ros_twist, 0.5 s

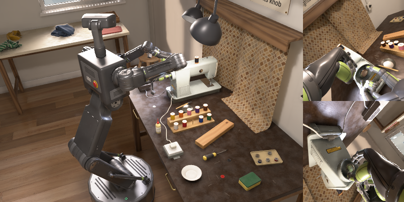R 497 -40 222, 96 -29 -4, 23 84 -49, 40, tips 15 19 124, 24 75 125, 6 74 125, -10 40 66, -21 39 59. L 522 -44 279, 21 -24 -95, -67 67 -32, 0, tips 21 -44 81, 18 -47 124, 6 -43 74, -10 -40 66, -22 -38 60. Base. Camera -643 -1346 1214, 49 66 -57, 77 -63 -6

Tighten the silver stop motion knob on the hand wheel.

right_twist: {linear: {x: 0.018, y: -0.007, z: -0.001}, angular: {x: 0.00, y: 0.00, z: 0.00}}
right_gripper: {position: 0.041}
right_thumb: {thumb_x: 0.000, thumb_y: 0.000, thumb_z: 0.000}
right_index: {index_x: 0.000, index_y: 0.000, index_z: 0.000}
right_middle: {middle_x: 0.000, middle_y: 0.000, middle_z: 0.000}
right_ring: {ring_x: 0.000, ring_y: 0.000, ring_z: 0.000}
right_little: {little_x: 0.000, little_y: 0.000, little_z: 0.000}
left_twist: {linear: {x: -0.001, y: 0.000, z: -0.018}, angular: {x: 0.00, y: 0.00, z: 0.00}}
left_gripper: {position: 0.000}
left_thumb: {thumb_x: 0.000, thumb_y: 0.000, thumb_z: 0.000}
left_index: {index_x: -0.002, index_y: -0.005, index_z: 0.002}
left_middle: {middle_x: 0.000, middle_y: 0.000, middle_z: 0.000}
left_ring: {ring_x: 0.000, ring_y: 0.000, ring_z: 0.000}
left_little: {little_x: 0.000, little_y: 0.000, little_z: 0.000}
cmd_vel: {linear: {x: 0.000, y: 0.000}, angular: {z: 0.000}}
